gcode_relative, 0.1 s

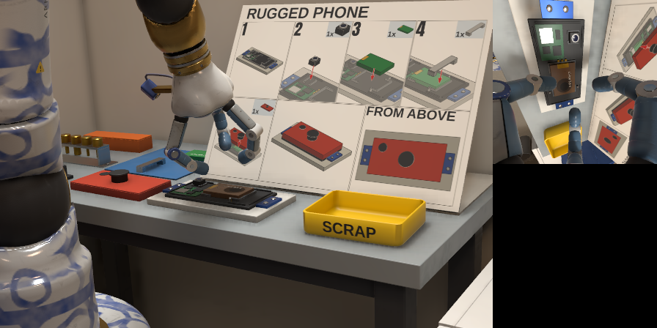R 405 -99 65, 31 -14 -94, 66 -68 32, 52, tips 0 -35 136, 29 17 135, -29 17 135. Camera -543 -471 329, 91 33 -26, 32 -94 -6

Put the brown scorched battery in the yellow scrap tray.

G91 G1 X-3.3 Y-5.1 Z-7.2 A1.0 B4.0 C-0.2 S43.6
M100 (thumb) 0.0 -1.1 1.3
